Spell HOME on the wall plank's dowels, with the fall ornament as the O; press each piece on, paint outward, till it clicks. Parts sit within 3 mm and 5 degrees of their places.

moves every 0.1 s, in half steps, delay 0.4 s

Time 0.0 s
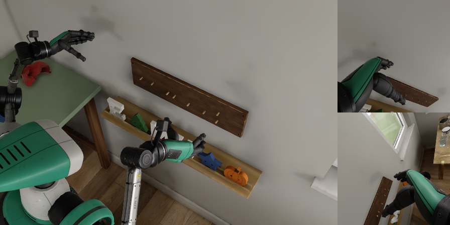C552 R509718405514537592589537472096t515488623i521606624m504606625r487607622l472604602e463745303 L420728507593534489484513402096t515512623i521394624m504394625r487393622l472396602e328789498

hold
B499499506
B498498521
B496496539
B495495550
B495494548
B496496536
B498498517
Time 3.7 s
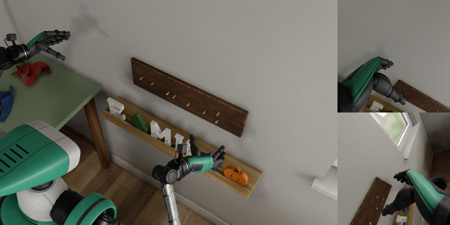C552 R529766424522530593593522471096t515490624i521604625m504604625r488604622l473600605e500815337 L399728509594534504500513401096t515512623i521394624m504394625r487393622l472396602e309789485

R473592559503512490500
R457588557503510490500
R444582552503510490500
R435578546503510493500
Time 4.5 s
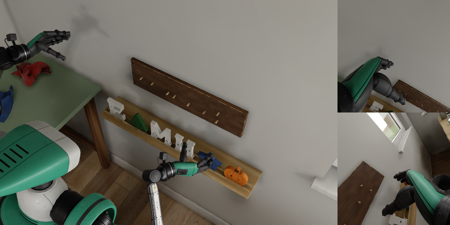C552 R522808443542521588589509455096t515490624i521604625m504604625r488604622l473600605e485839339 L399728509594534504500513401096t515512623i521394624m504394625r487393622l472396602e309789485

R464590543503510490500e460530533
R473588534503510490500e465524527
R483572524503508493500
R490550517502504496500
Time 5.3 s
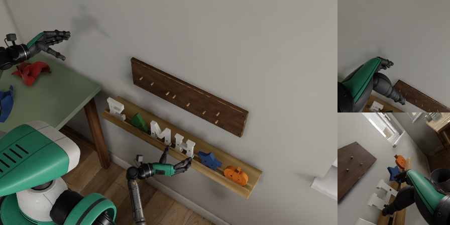C552 R505841460555511583583501444096t515490624i521604625m504604625r488604622l473600605e471853354 L399728509594534504500513401096t515512623i521394624m504394625r487393622l472396602e309789485

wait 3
R509504516497500500500
R516508533
R519508538
R519504533
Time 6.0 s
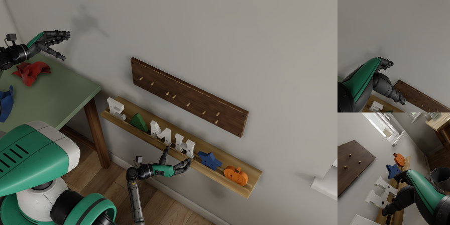C552 R505844461556510582583500444096t515490624i521604625m504604625r488604622l473600605e469853355 L399728509594534504500513401096t515512623i521394624m504394625r487393622l472396602e309789485

R517500527
R515498524
R510498515
R503500505
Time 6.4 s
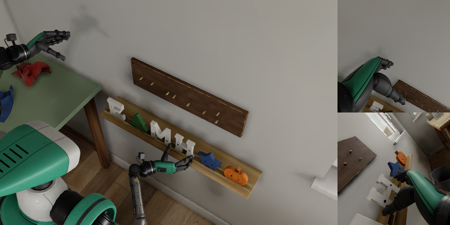C552 R507845466556511582583499444096t515490624i521604625m504604625r488604622l473600605e469854360 L399728509594534504500513401096t515512623i521394624m504394625r487393622l472396602e309789485

hold
Rt500505501i500496501m500497500r500497500l499496502
Rt500511501i500491501m500492500r500492500l500495503
Rt500512500i500488500m500488500r500488500l500495502
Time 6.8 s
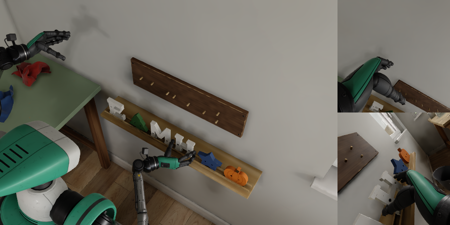C552 R511846471556511582583499444096t515490624i521604625m504604625r488604622l473600605e469853364 L399728509594534504500513401096t515512623i521394624m504394625r487393622l472396602e309789485

Rt500501500i500501500m500499500r500495500l500501500
Rt500505501i500499500m500501500r500498500l500501500
Rt500513502i500496501m500500501r500498500
Rt500518501i500492501m500497500
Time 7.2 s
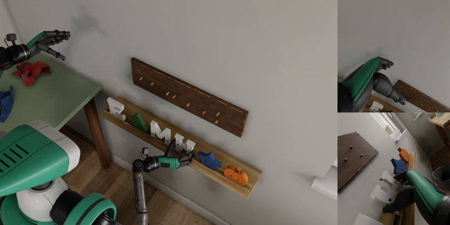C552 R511846471556511582583500444084t515498625i521596626m504598625r488598622l473595607e469853364 L399728509594534504500513401096t515512623i521394624m504394625r487393622l472396602e309789485

Rt500515501
Rt500515501i500491501m500496500r500496500l499500500
Rt500515500
hold
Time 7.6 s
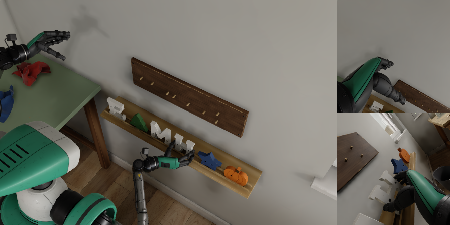C552 R511846471556511582583499444081t516501625i521596626m504597626r488595621l473595607e469853364 L399728509594534504500513401096t515512623i521394624m504394625r487393622l472396602e309789485

Rr500496501l500501500
hold
R500496500e509496499
R500476500
R500450500
R502424503
R506406508e517486527
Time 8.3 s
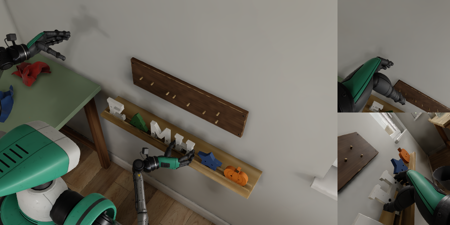C552 R511846471556511582583499444079t516501625i521595626m504596626r487595622l472593608e469853364 L399728509594534504500513401096t515512623i521394624m504394625r487393622l472396602e309789485

R511396519e521480544
R512396528e518478556
R495406541501498502500e505478570
R470420551e492478579
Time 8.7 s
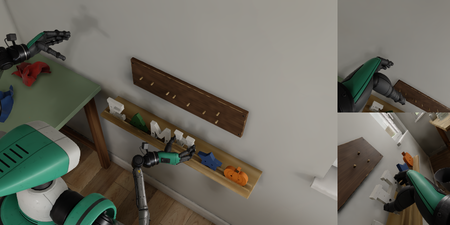C552 R511834472556511582583500444079t515502625i521596626m504596626r487592622l472594608e471852366 L399728509594534504500513401096t515512623i521394624m504394625r487393622l472396602e309789485

R442442556e477480582
R421462558e467482578
R412472560
R412474560
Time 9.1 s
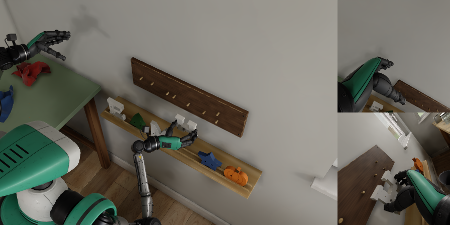C552 R511813479555511583583500444079t515502625i521596626m504597626r487592622l472594608e474848378 L399728509594534504500513401096t515512623i521394624m504394625r487393622l472396602e309789485

R411476558499498498500
R411474558e458468565
R411474558e474450567
R412474560502498499500e486434566
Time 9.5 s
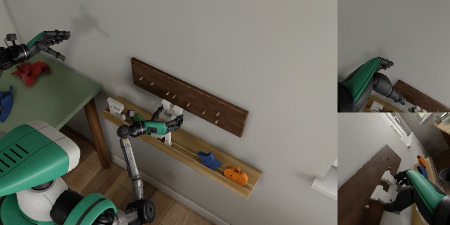C552 R495805492555511583583500444079t515502625i521596626m504597626r487592622l472594608e468844395 L399728509594534504500513401096t515512623i521394624m504394625r487393622l472396602e309789485

R424474562e489422564
R436474562e486418559
R458478552e486432546
R478482535e491450529
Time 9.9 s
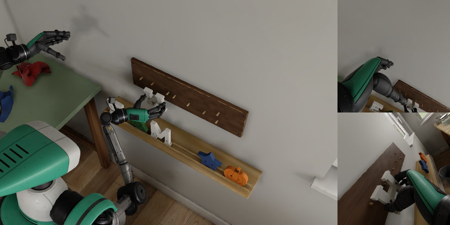C552 R476800504555511583583499445079t515502625i521596626m504597626r487592622l472594608e459836409 L399728509594534504500513401096t515512623i521394624m504394625r487393622l472396602e309789485

R493490517e498474514
hold
hold
hold
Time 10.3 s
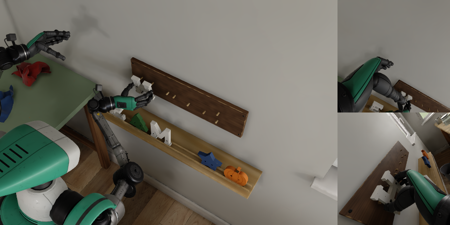C552 R465795516555510583583499445079t515502625i521596626m504597626r487592622l472594608e456820421 L398728509594534504500513401096t515512623i521394624m504394625r487393622l472396602e309789485

hold
hold
Rt502514501i499491501
hold
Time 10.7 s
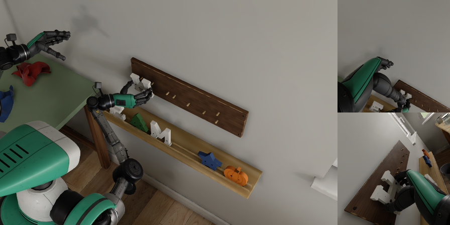C552 R464794518555510583584499445079t515502625i521596626m504597626r487592622l472594608e455817423 L399728509594534504500513401096t515512623i521394624m504394625r487393622l472396602e309789485

hold
R501496502493500505500t501515500i499490501m500495500l500499500
R502494503487500509500e500480507
R501492502485500510500e505468511
R501490502485502510500e507466510
R501492502485502510500e504470509
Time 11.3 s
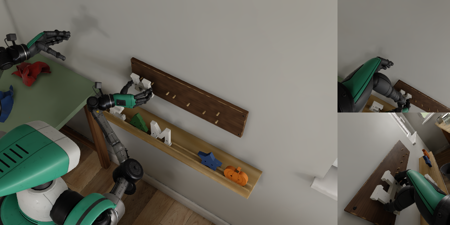C552 R464794518555510583584499445079t516502625i521596626m504596626r487592622l472594608e455817423 L399728509594534504500513401096t515512623i521394624m504394625r487393622l472396602e309789485

R501494502487500509500e503476508
hold
hold
R500500500498500501500
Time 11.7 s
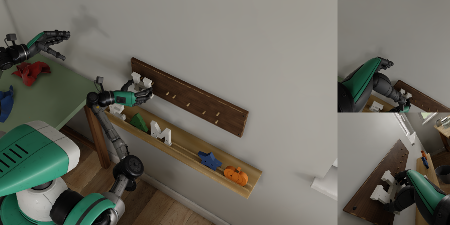C552 R465794518554522581583500445079t516502625i520596626m504596626r487592622l472593608e456812425 L399728509594534504500513401096t515512623i521394624m504394625r487393622l472396602e309789485

hold
Rt499515500i500489501
hold
hold
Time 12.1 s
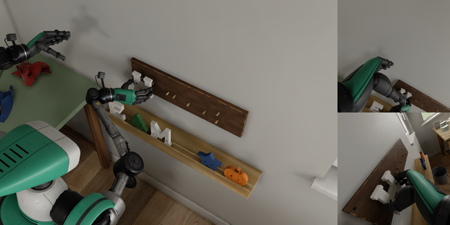C552 R465793518553529580583500445079t516502625i520596626m504596626r487592622l472593608e456809426 L399728509594534504500513401096t515512623i521394624m504394625r487393622l472396602e309789485

hold
R500498500499500498500
R504496502498498497500e508490501
R506496505e511484502
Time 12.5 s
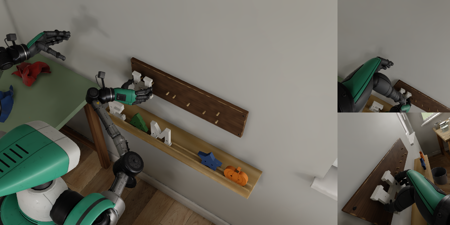C552 R465793518553530579583500444079t515501625i520595626m504596626r487592622l472593608e456809426 L399728509594534504500513401096t515512623i521394624m504394625r487393622l472396602e309789485

R507498507t502516501i500490501e507484503
R506500508e502486503
R507498510e502486503
R508498511e501484504
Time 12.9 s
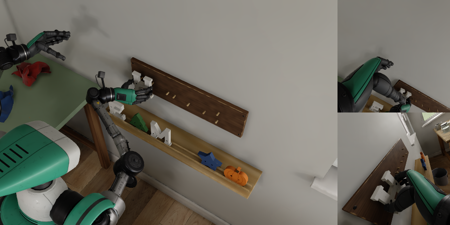C552 R465793519553530579584498445079t514501625i521595626m504596626r487592622l472593608e457808426 L399728509594534504500513401096t515512623i521394624m504394625r487393622l472396602e309789485

R507500510e501486504
R505498507
hold
hold
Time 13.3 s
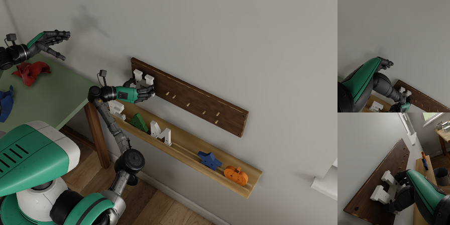C552 R467793521553530580584498445079t515501625i521595626m504596626r487592622l472593608e458805426 L399728509594534504500513401096t515512623i521394624m504394625r487393622l472396602e309789485

hold
R506500508t501530498i500483501m500491500r500498500
R512500516t503548492i499473500m501486499r500495500e495484506
R512500521t504552489i499470499m501485499r500494500e495478506
R515500521t504552488i499468498m501483498r501494500e495478506
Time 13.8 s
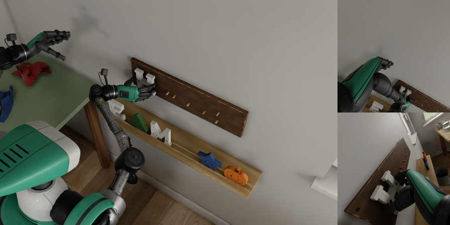C552 R468793522553530580584498445079t515502625i521595626m504596626r487592622l472593608e458803427 L399728509594534504500513401096t515512623i521394624m504394625r487393622l472396602e309789485

R516500523e493482505
Rt505552488i500469499m501484499r501493500e496484505
R510502510e507486503
R503502500e518484497
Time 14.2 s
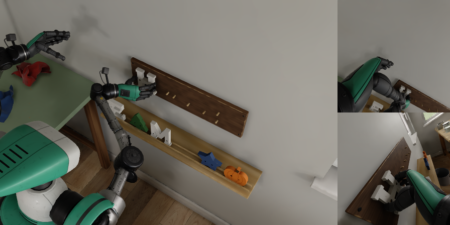C552 R469793524553530579583498445077t514503625i520596626m504596625r487591622l472593608e457800428 L398728508594534504500513401096t515512623i521394624m504394625r487393622l472396602e309789485

R499502496e515488497
R498500494e510492497
R498500494
hold
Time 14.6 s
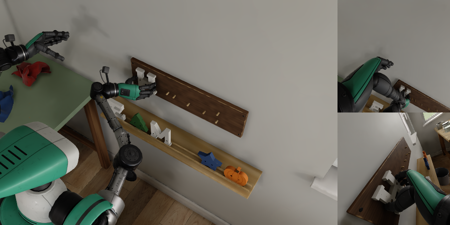C552 R469793524553530579583499445077t513504625i519596625m503597625r486591622l472593608e457798428 L398727508594534504500513401096t515512623i521394624m504394625r487393622l472396602e309789485

hold
Rt501546491i500474500m500488499r500494500l501497501
Rt502542494i500483500m500487499
Rt500515502i500502498m500501498r500502499l500501500
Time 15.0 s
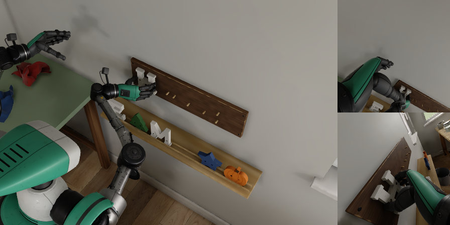C552 R469793524553530580584498445077t515504625i521596625m504596625r487591622l472593608e460796427 L399728509594534504500513401096t515512623i521394624m504394625r487393622l472396602e309789485

Rt500485497i500519491m500516493r500518495l499511495
Rt502465486i500529485m500527487r500530489l498522488
Rt504463484m500528486r500532485l498527481
Rt499476484r500521489l498522481
Rt497491492i500507495m500508495r500510494
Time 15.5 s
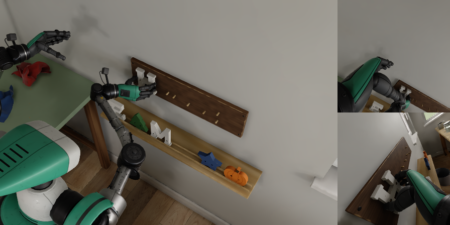C552 R469793524553530580584498445078t515504625i521597625m504597625r488591622l473590608e460796427 L399728509594534504500513401096t515512623i521394624m504394625r487393622l472396602e309789485

Rt497497496i500504497r500505497l499505494
R497498495t499503503i500498502m500497503r500497502l501496504
R485498479t500509508i500490508m500491508r500491508l502490510e512496496
R477498465t500512509i500488510m500488510r500488510l502490510e520498493
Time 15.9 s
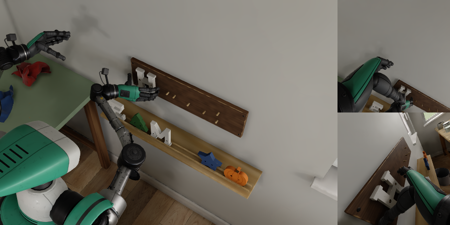C552 R469793523553530579584498445096t518467611i521626610m504628610r487626607l471620589e460796427 L399728509594534504500513401096t515512623i521394624m504394625r487393622l472396602e309789485

R479500463t500510507i500489509m500488509r500489508l501493507
R483502476t500506504i500494504m500494504r500494504l500497503e507516495
R474498487502494499500t500504502i500496502m500496502r500497502l500498502e474568499
R488500484500498500500t500504502i500493503m500496501e448616493
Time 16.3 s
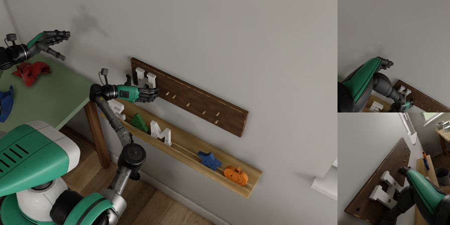C552 R467793522553530579584498445096t515468611i521625611m504626612r487626609l471619590e461796427 L399728509594534504500513401096t515512623i521394624m504394625r487393622l472396602e309789485

R506504474500506500500t500494496i500499500m500499501e460590489
R505506472t500497498i500501499
R494500477502502499500t500506501i500499500m500499500
R495504476t500523507i500490504m500494501e497526490
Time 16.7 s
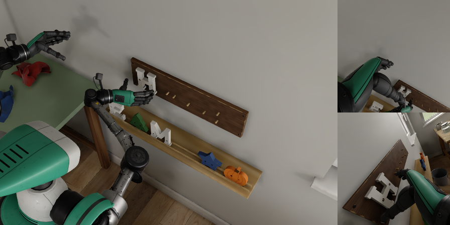C552 R463793516552529580584498446096t515479618i521615619m504616620r488616616l472613596e462802426 L399728509594534504500513401096t515512623i521394624m504394625r487393622l472396602e309789485

R514512454500500497500t500500501i500502500m500501500e505556472
R535522428502500496500t500503501i500499500m500499500e524576451
R561528420505502497500t500490496i500506497m500503499
R573532423505502497500
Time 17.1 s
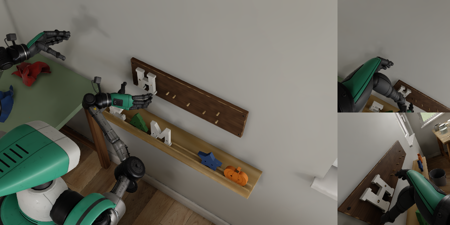C552 R462793511553530580584498445096t515479618i521612620m504614621r488615617l472612597e458814424 L399728509594534504499513401096t515512623i521394624m504394625r487393622l472396602e309789485

R578534427502502496500
R579534429502502496500
R578532430505502497500e541550412
R577532428505502497500e514562406
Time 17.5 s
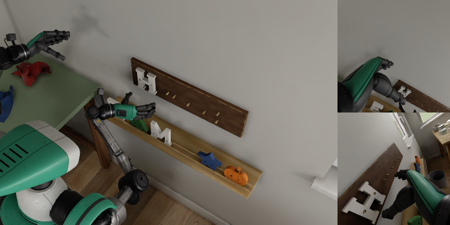C552 R466796501553528580584497446096t515487621i521609621m504612621r488615617l472612597e463827415 L398728509594534504499513401096t515512623i521394624m504394625r487393622l472396602e309789485

R578534427502502496500e492566403
R578534427504502495500e494552399
R577532428504502495500
R577532428504502495500
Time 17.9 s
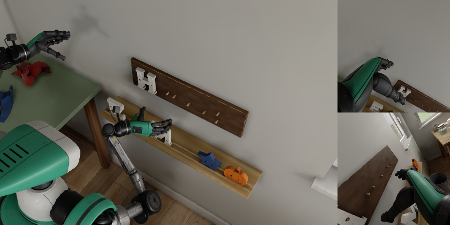C552 R483803485554525580584497445096t515480618i521613619m504614621r488615617l472612597e474838397 L399728509594534504499513401096t515512623i521394624m504394625r487393622l472396602e309789485

R577532428
R577532428503500498500e528488391
R577532428504502495500e527478390
R577532428504502495500e522470393
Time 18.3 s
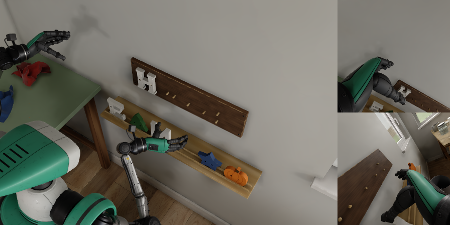C552 R501811468555521581583496445096t515480618i521613619m504614621r488615617l472612597e474848376 L399728509594534504499513401096t515512623i521394624m504394625r487393622l472396602e309789485

R578534430503502498500e516466398
R578534430503500498500e496474407
R577538433502502496500e464498425
R578546437502502496500e440522447
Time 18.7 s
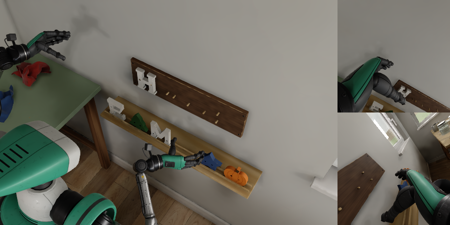C552 R518818453555518581583495445096t515480618i521613619m504614621r488615617l472612597e480846352 L399728509594534504499513401096t515512623i521394624m504394625r487393622l472396602e309789485

R578556444502502496500e429536472
R576564451503502498500e427544493
R571566459503502498500e428546517
R564566466e434546532
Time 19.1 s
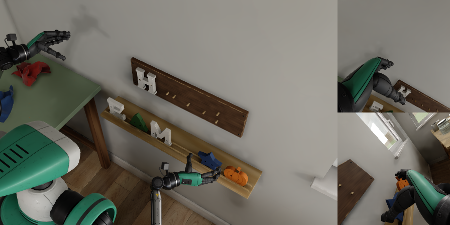C552 R532825440555515582583494445096t515480618i521613619m504614621r488615617l472612597e479842332 L399728509594534504499513401096t515512623i521394624m504394625r487393622l472396602e309789485

R547554476502502499500e448538537
R530536486e463526534
R514518495
hold
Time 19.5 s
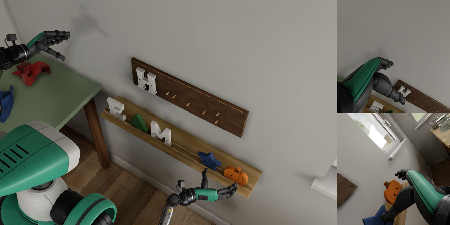C552 R550838428556512582583493445096t515480618i521613619m504614621r488615617l472612597e464849329 L399728509594534504500513401096t515512623i521394624m504394625r487393622l472396602e309789485

hold
R500500500
hold
hold
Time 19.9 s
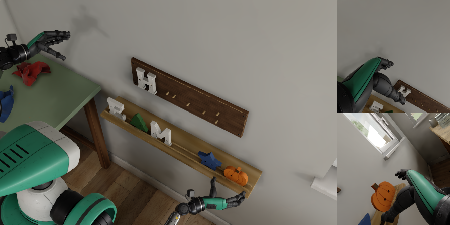C552 R558846424556511582583493444096t515480618i521613619m504614621r488615617l472612597e457855335 L399728509594534504500513401096t515512623i521394624m504394625r487393622l472396602e309789485

hold
R511504519e501510529
R523508540498500501500e507516554
R528508546e515510556
R525504541e521502544
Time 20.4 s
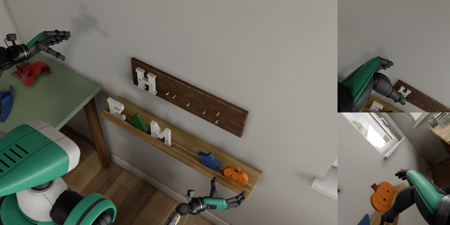C552 R558846424557511582582493444096t515480618i521613619m504614621r488615617l472612597e457855336 L399728509594534504500513401096t515512623i521394624m504394625r487393622l472396602e309789485

R522500534e520498535
R518500529e518498529
R512498516e510498517
Re503500505
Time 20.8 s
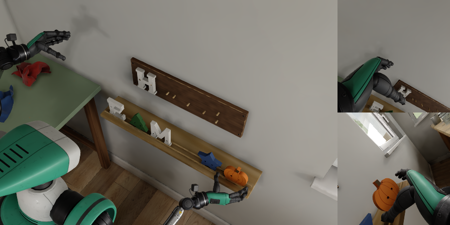C552 R562848432557511582582493444096t515480618i521613619m504614621r488615617l472612597e458857344 L399728509594534504500513401096t515512623i521394624m504394625r487393622l472396602e309789485

R500500500
Rt500501501i500499501m500498501r500497502l500492506
Rt500507505i500494505m500493505r500491504l500490507
Rt500510506i500490506m500489505r500487504
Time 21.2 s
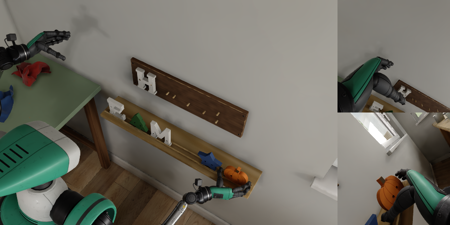C552 R566848437557511582582493444096t515480618i521613619m504614621r488615617l472612597e462857350 L399728509594534504500513401096t515512623i521394624m504394625r487393622l472396602e309789485

Rt500511505i500489505m500489503r500493502
Rt500505501i500497501m500499500r500496501
Rt500511503i500496501m500500499
Rt500518504i499493502m500498500r500499500
Ri499492502m500496501
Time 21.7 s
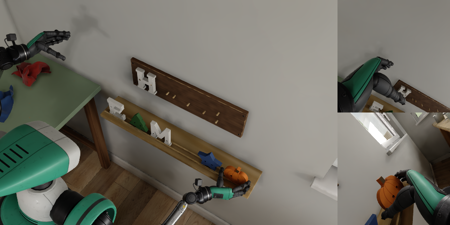C552 R565848437557511582582493444096t515486622i521608623m504607625r488606621l472603603e462857350 L399728509594534504500513401096t515512623i521394624m504394625r487393622l472396602e309789485

Rt500518504i499487504m500491502r500497501l500498501
Rr500496501l500497501
hold
Rt500519504m500493501r500498500
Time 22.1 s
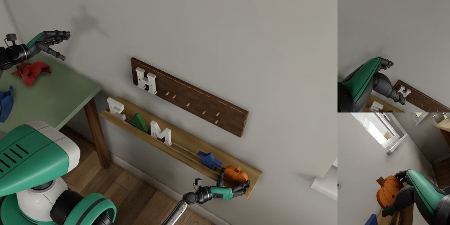C552 R565848437557511582582493444096t515489623i521607623m504607624r488603621l472602604e462857350 L399728509594534504500513401096t515512623i521394624m504394625r487393622l472396602e309789485

hold
hold
R500478500
R500452500498498501500
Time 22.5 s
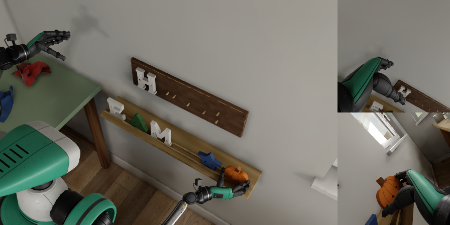C552 R566848437557511582582493444096t515488623i521606624m504605625r487602622l472599605e462857350 L399728509594534504500513401096t515512623i521394624m504394625r487393622l472396602e309789485

R502422503
R504404509500500500500e543478499
R510396517e553474512
R511398526e555472525
R495408538e542478539
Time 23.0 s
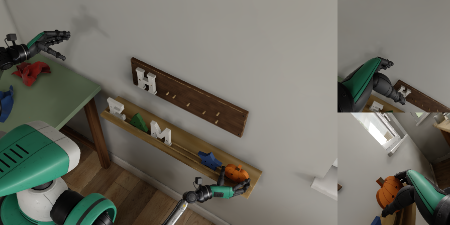C552 R566843437556512582583493444096t515488623i521606624m504605625r487602622l472599605e464856349 L399728509594534504500513401096t515512623i521394624m504394625r487393622l472396602e309789485

R472420550t499520504i500489503r501497501e525486546
R442444556502500499500e503500549
R421466558e485510548
R414480559e476514546
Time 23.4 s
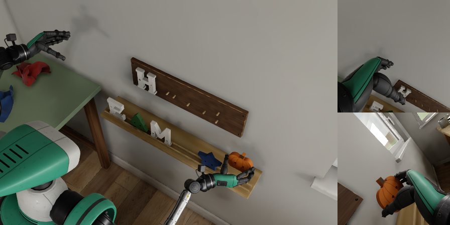C552 R567823440556512582583493444096t515488623i521606624m503605625r487602622l472599605e474851352 L399728509594534504500513401096t515512623i521394624m504394625r487393622l472396602e309789485

R412482560502498499500e473510549
R412484560e472508550
R412482560502500499500e471506552
R412484560502500499500e472504554
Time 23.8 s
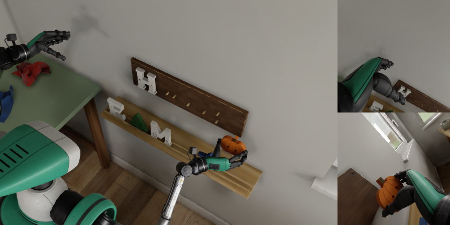C552 R557811451557512582582493444096t514488623i521606624m504605625r488602622l472599605e475850362 L399728509594534504500513401096t515512623i521394624m504394625r487393622l472396602e309789485

R412482560e477500553
R412482560e494488546
R412482560502500499500t501519504m501493501r500498500e510478545
R411482558e512474548
